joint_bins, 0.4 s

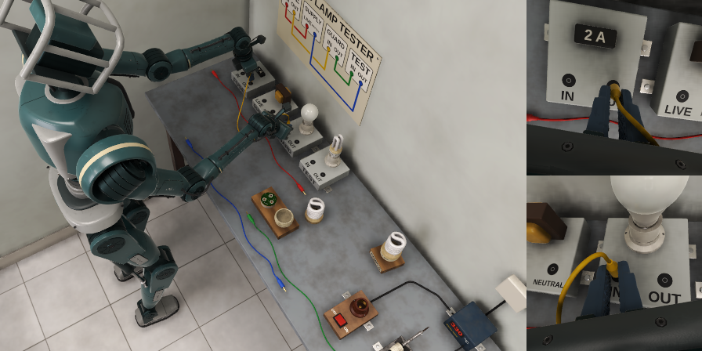R joints 31 -8 -12 64 3 -50 -4, 661 -58 78, 69 23 -69, 31 -95 -1, 11. L joints 56 -3 2 35 -4 -79 -2, 665 204 85, 22 1 -98, -7 -100 -2, 11. Torso joints 481. Base. Camera -22 -923 1459, 31 44 -84, 85 -52 4

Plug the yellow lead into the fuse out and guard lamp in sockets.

129 128 128 119 129 136 127 0 133 128 128 112 128 139 129 0 128 128 128 128
